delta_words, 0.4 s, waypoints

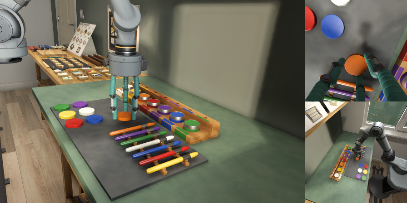R -77 310 726, 0 100 1, -5 -1 100, 54. Base. Camera 1158, 2 34 94, 100 -5 0

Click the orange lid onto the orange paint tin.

R right 42 up 20 away 153 tipaway 0 close 9 B500500500
